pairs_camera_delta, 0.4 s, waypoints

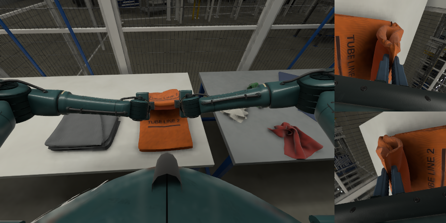R 70 -47 635, -6 -15 99, 3 99 15, 7. L -102 -36 627, -4 -15 99, -4 -99 -15, 7. Base. Head 0 48. Camera 1419, 0 -67 -74

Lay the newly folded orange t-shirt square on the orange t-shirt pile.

R: position x=+5 y=+128 z=-13 rotation rx=+3.7 ry=+0.1 rz=+0.0 grip=-2 | L: position x=+5 y=+128 z=-15 rotation rx=+3.6 ry=-0.1 rz=+0.1 grip=-1 | head pan=-0.1 tilt=+0.0
